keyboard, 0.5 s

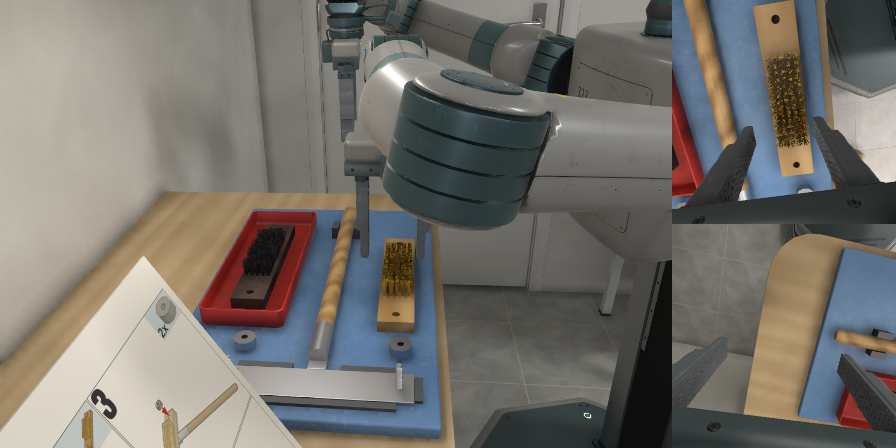R 14 337 1124, 0 100 0, -6 0 -100, 128. L 66 408 747, -1 100 0, 99 1 -12, 67. Camera 505, -2 44 90, 100 4 0

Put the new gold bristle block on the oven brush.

L> d4 f23 s5
